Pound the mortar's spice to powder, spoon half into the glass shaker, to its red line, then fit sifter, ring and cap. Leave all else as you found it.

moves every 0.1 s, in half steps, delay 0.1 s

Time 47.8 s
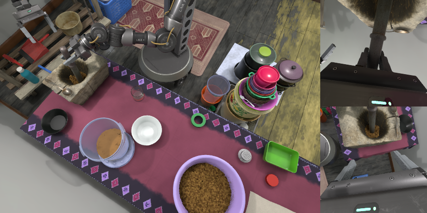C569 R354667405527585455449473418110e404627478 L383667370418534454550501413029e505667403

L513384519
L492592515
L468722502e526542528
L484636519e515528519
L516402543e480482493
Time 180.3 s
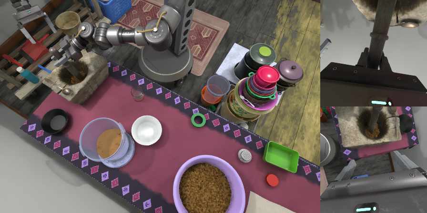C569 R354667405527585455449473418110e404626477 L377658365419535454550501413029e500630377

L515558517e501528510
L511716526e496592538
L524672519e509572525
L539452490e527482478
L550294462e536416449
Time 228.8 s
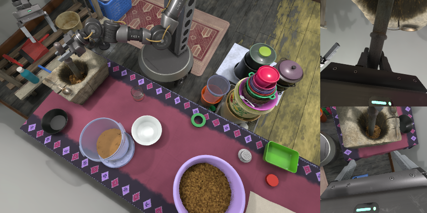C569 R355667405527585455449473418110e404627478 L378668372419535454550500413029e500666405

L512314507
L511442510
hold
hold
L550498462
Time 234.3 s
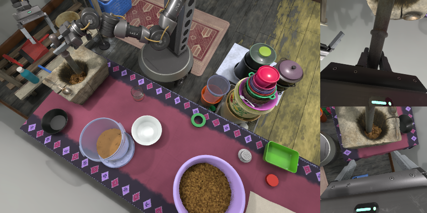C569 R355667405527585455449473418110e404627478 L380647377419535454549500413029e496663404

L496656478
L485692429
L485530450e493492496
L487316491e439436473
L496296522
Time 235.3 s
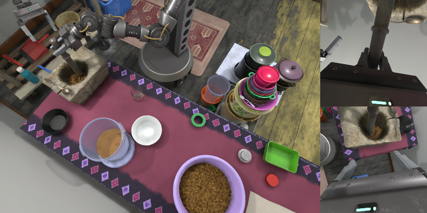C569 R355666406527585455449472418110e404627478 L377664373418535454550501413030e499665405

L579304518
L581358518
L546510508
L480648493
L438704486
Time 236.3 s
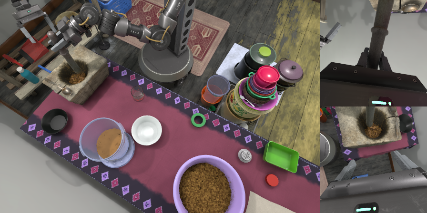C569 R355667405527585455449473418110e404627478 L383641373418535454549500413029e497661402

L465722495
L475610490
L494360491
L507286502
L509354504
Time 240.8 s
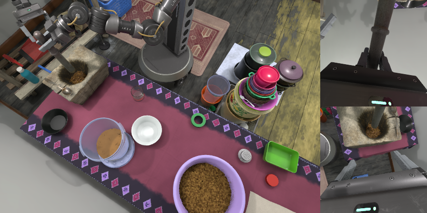C569 R355666406527585455449473418110e404627478 L373647369418534454549501413029e491658404

L485344568e440452500
L462304589
L468408575
L503608512
L535702447e568562507
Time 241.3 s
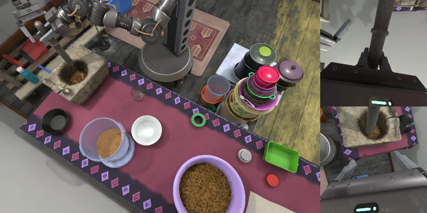C569 R355666406527585455449473418110e404627478 L371642382419535454549500413029e487657407

L538578440e540524487
L512352476e468452473
L492292508
L497404513
L511616493
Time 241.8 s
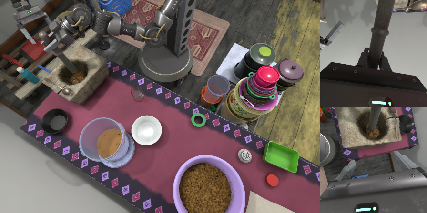C569 R355667405527585455449473418110e404627478 L374642373418535454549500413029e490657403

L525722469
L543618489e551544505
L545386538e504490482
L545300575e474468480
L541346576
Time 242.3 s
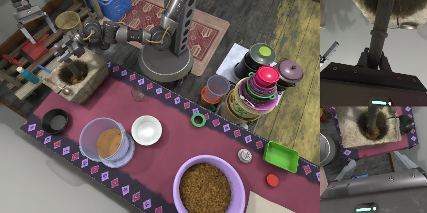C569 R355667404527585455449473418110e404627478 L380660373419535454550500413029e499665405

L528492542
L495642481
L473694439
L476530457e483488498
L484328496e436438478
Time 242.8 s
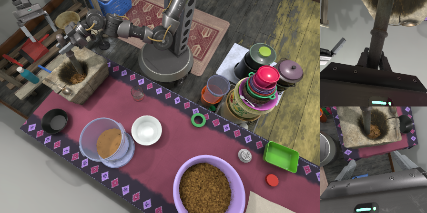C569 R355667405527585455449473418110e404627478 L381664376419535453550500413029e502667405

L496290522
L502418516
L492618492
L489724466
L522606467e539526498
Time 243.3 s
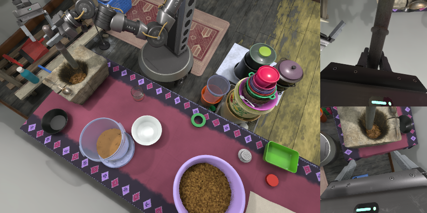C569 R355666406527585455449472418110e404627478 L378648376418535454549501413029e495660403

L558382486e516482467
L582298503e501474465
L581342501
L549492499
L483640498
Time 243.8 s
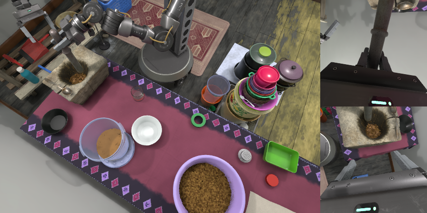C569 R355666406527585455449473418110e404627478 L389641371419535454549500413029e501663400

L440700500
L450548507
L483324513
L509288516
L513402517
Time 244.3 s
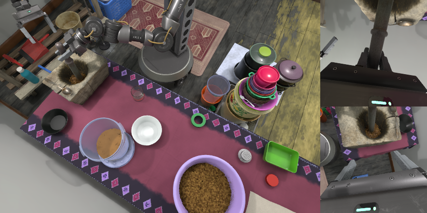C569 R354667405527585455449473418110e404627478 L382654371419536454549500413029e500663402

L489608511
L465720501
L474594495e500504508
L492352494e451444478
L504286501e441434472
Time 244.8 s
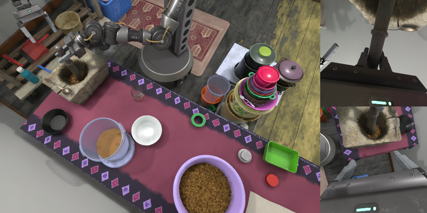C569 R355667405527585455449473418110e404627478 L378666371419535453549499413029e500665404

L508364506
hold
L502488499
hold
hold
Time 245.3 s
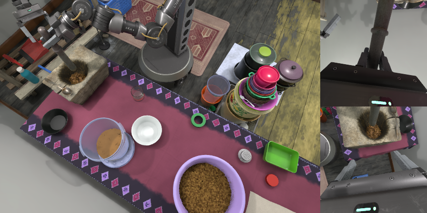C569 R355667405527585455449473418110e404627478 L378640371419535454550500413029e493657401

L531488454
L549516412
L528630443
L492712525
L481578561
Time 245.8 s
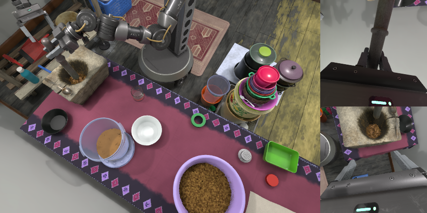C569 R355666405527585455449473418110e404627478 L383647359418534454549500413029e499660399

L498350538
L515298508
L519410509e478470487
L505624519
L484720527
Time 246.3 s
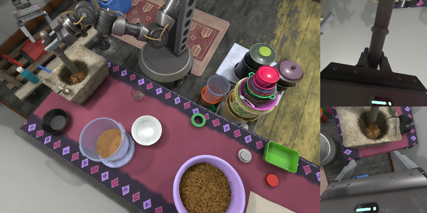C569 R355666406527585455449473418110e404627478 L381641367418535454549500413029e495659402

L465582501
L452346459
L452298438
L465402455
L504614507
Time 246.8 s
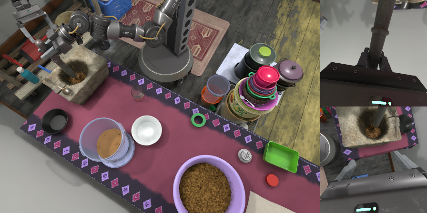C569 R355667405527585455449473418110e404627478 L372642362418534454549500413029e489654401

L536706548e562588537
L545578552e545554515
L530352521e484468477
L516302500
L513414503
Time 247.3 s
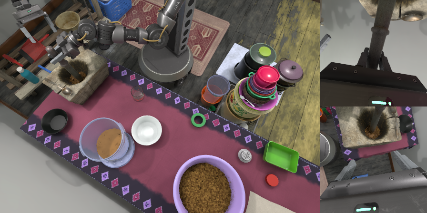C569 R355667405527585455449473418110e404627478 L375653365418535454549501413029e494660403

L517626518
L517720526
L488582532
L443348528
L421304529
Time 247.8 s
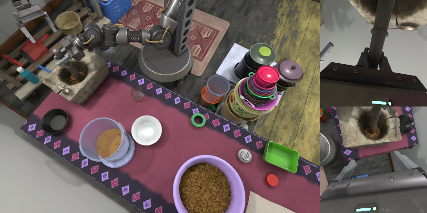C569 R355667405527585455449473418110e404627478 L377665368418534454550500413029e498665406

L434406526
L503612510e518526512
L561704490e581580509
L572574483e561546488
L535350491e484464471
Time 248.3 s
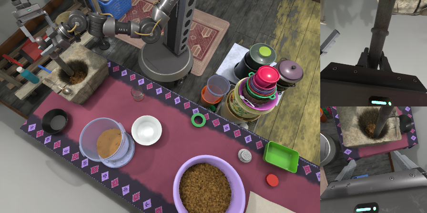C569 R354667406527585455449473418110e404627478 L369662371419535453550499413029e491660407

L501296502
L500410506
L519620501
L538718494
L528586528
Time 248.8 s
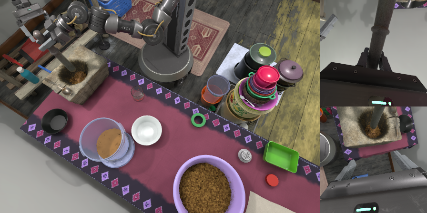C569 R355666406527585455449473418110e404627478 L373647370418534454549501413029e491658404

L498350571e452460498
L478302595
L481404582
L505610511
L526702441e562556508
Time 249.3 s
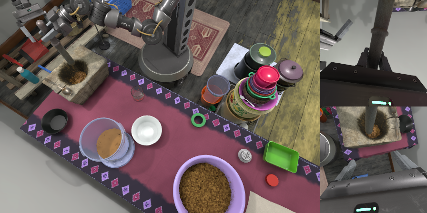C569 R355666406527585455449473418110e404627478 L373642383419535454549500413029e489658406

L527578433e534518489
L506350476e464450474
L491294513
L495400514
L506612492
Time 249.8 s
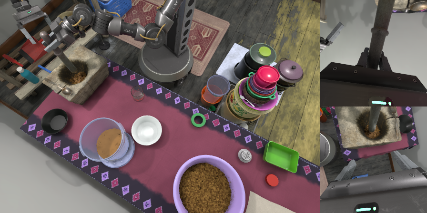C569 R355667405527585455449473418110e404627478 L374642373418535454549500413029e491657403

L519724464
L541620483e551542505
L551392528e511492478
L556300564e484472477
L554342562
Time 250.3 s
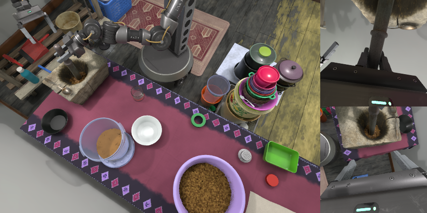C569 R355667404527585455449473418110e404627478 L380660372419536454549500413029e499664404

L539472539
L497620490
L464704452
L464584460e489498505
L481352493e441446481
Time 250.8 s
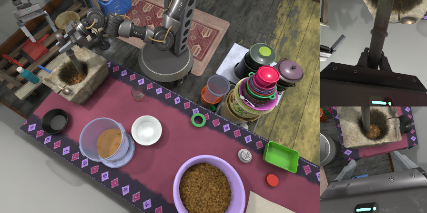C569 R355666405527585455449473418110e404627478 L383663376419535454550501413029e503666404

L496284518e430436479
L503366520
L494568502
L477714477
L501672465
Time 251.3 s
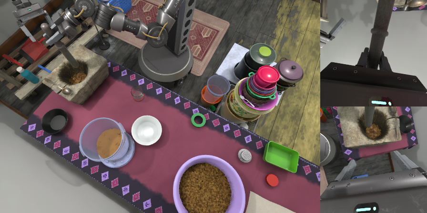C569 R355666406527585455449472418110e404627478 L379644376418534454549501413029e495659402

L543456474e522494475
L575306486e503468458
L582316482e502476468
L565438487e520504490
L504598499e534526510
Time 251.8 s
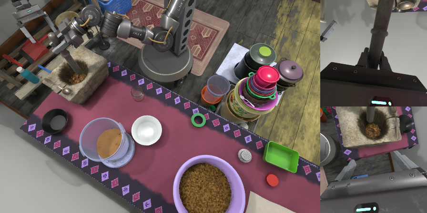C569 R355666405527585455449473418110e404627478 L388642368419535454549500413029e501661399

L445702511e511532532
L443626517e480510526
L476394517e443460495
L508288514e436438476
L514348515
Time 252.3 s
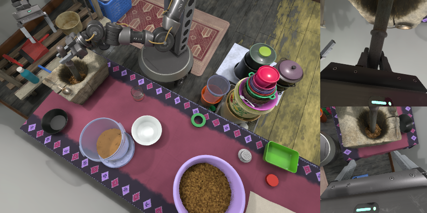C569 R354667405527585455449473418110e404627478 L381659369419536454549500413029e502664402

L502532516
L472698512
L469666506
L484444500
R505498509 L499304502
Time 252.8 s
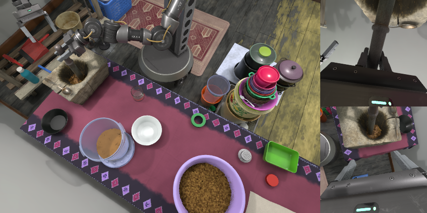C569 R355667405527585455449473418110e404627478 L378665371418533453550500413029e501665403

L503326503
hold
R506498507 L503490503
hold
hold
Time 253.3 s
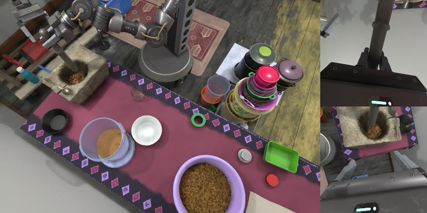C569 R355667406527585455449473418110e404627478 L378640371418535454550500413029e493657401

L517492448498500501490e506486482
L526516404
L517628440
L498710530
L496576563
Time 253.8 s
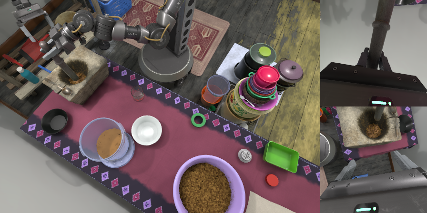C569 R355666406527585455449473418110e404627478 L380647358418533453549500413029e497657398

L505350536
L516314504
L516412504
L508622521
L492714531
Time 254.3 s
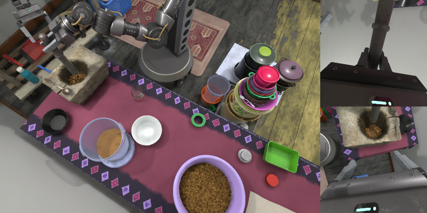C569 R355667406527585455449473418110e404627478 L380641366419535454549500413029e494658401

L468584511e485502514
L445350471e413410476
L438312453e396386468
L453406463e430422488
L504612507e513530519
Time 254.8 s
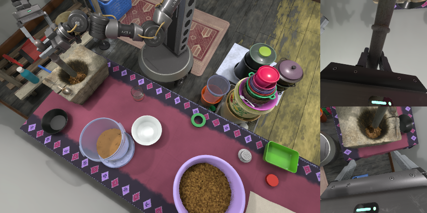C569 R355667405527585455449473418110e404627478 L370642363418534453550500413029e488652401

L548702541e566590536
L557576543e549558514
L531356516e484468479
L512306497e455438471
L509408502e476468488
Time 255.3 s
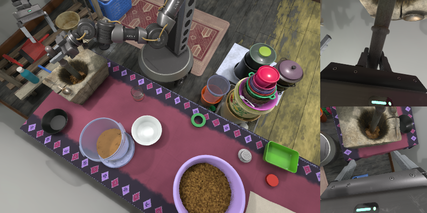C569 R355667405527585455449473418110e404627478 L374653366419535454550500413029e493659403

L519618516e536544517
L525718522e559574536
L495582535e500522525
L448344539e413430500
L423304545e386402499
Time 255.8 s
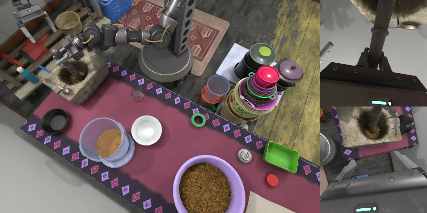C569 R355667405527585455449473418110e404627478 L376665368418534453550500413029e498664405

L438400539e421434513
L504608514e517530518
L561702480e578580512
L568574469e557542487
L529348484e482460470
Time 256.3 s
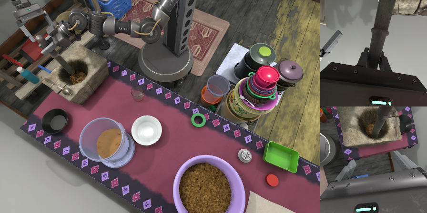C569 R355667406527585455449473418110e404627478 L369662373419535453550499413029e491660407

L496298501e446432475
L496408509e470464489
L516614500
L537714490
L536590519
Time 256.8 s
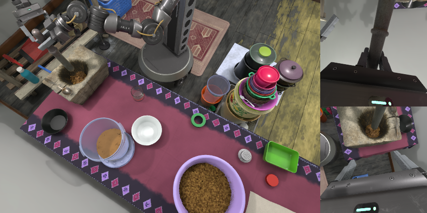C569 R355666407527585455449472418110e404627478 L372647371418534454549500413029e491657403

L512352567e464470497
L497302596e436446494
L494388586e457466501
L503590518e522524511
L511700441e555550510
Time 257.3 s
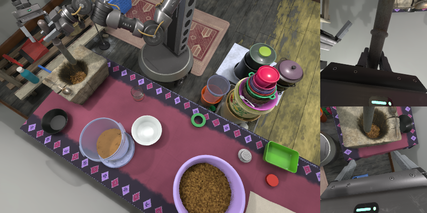C569 R355666406527585455449473418110e404627478 L375642383419536454549499413029e490658405

L514600430e530520496
L502370470e465454478
L492284515e437434480
L497378519e457460493
L501594498e517524510
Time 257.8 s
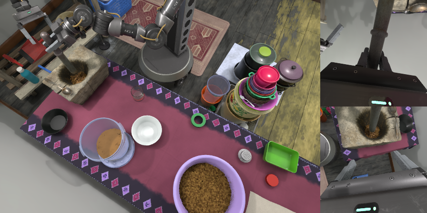C569 R355667405527585455449473418110e404627478 L375643373419535454549500413029e491657402

L507722463e547554522
L534642472e552544507
L553424511e522500482
L564300547e493476475
L563324551e491480484
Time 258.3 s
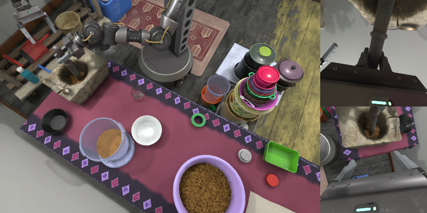C569 R355668404527585455449473418110e404627478 L379662371419536454549500413029e500664403

L554444539e515504494
L504598499
L459702461
L453620463
L475390492
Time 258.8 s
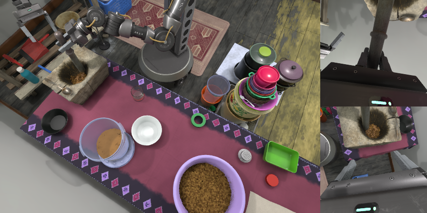C569 R355666405527585455449473418110e404627478 L384660375418535454549500413029e503665402

L496276516e430434477
L508336521e451452486
L498532509
L476694486501500502500
L487694468
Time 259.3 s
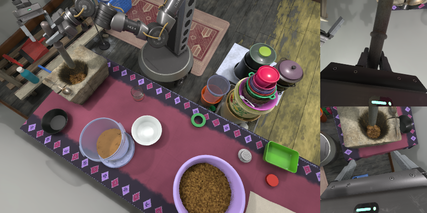C569 R355666406527585455449472418110e404627478 L380642375418534454549500413029e495659401

L530488465e520496480
L568304469e502460452
L583300469
L566432476
L501606498
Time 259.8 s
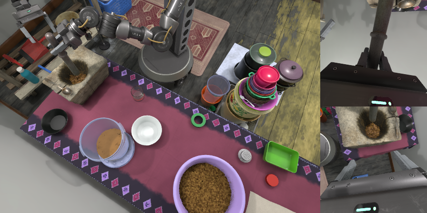C569 R355666406527585455449473418110e404627478 L386641366418535454549500413029e500660398

L447710520
L446610531
L480384526
L512280515
L521346515
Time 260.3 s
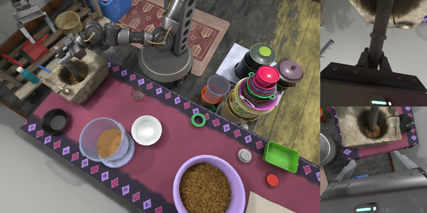C569 R354668405527585455449473418110e404627478 L380659368419536454550501413029e501663401

L500558516
R503502503 L471720514
L470646510e509522518
L486400504e457456487
L501274502e436426470
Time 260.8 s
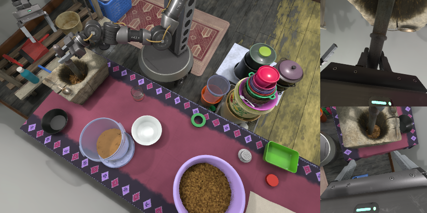C569 R355667405527585455449473418110e404627478 L378668371419535454550500413029e500665404

L508338508
hold
L502492499
hold
hold
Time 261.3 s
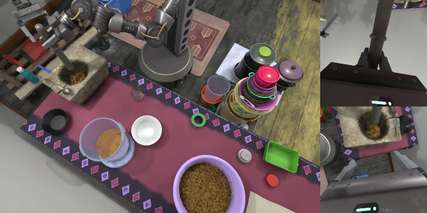C569 R355667405527585455449473418110e404627478 L378640371419535454550500413029e493656400

L510490452
L515516409
L512628443
L508712529
L507578564
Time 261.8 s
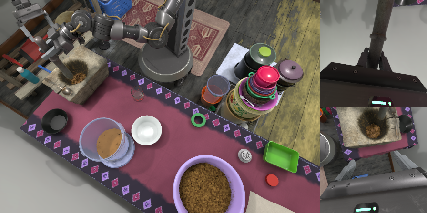C569 R355666406527585455449473418110e404627478 L378647358418534453550500413029e495657398

R504496514 L512346538e466464488
L516286506e454436467
L519410507
L510624520
L495720528
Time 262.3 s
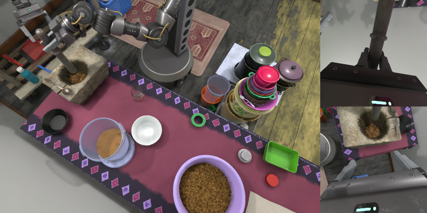C569 R355666406527585455449473418110e404627478 L380640367419535454550500413029e494658400

L469584515
L440346485
L430288471
L447402481
L504618507
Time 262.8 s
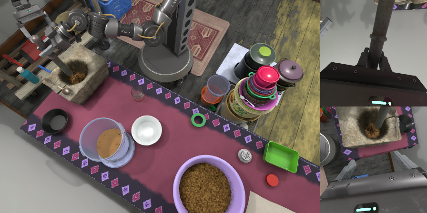C569 R355667405527585455449473418110e404627478 L369642365418534454549500413029e487653402

L555710527e575592525
L563578527e557554503
L534344510e486466473
L508282500e452434469
L510416506
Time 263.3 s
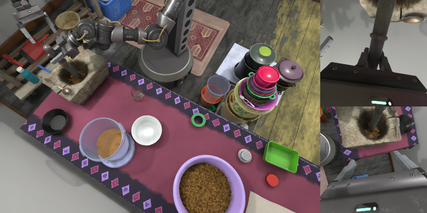C569 R355667404527585455449473418110e404627478 L374653366418535454550501413029e493659402

L518624512
L527722516
L503590534
L460348552
L435288565e390406498
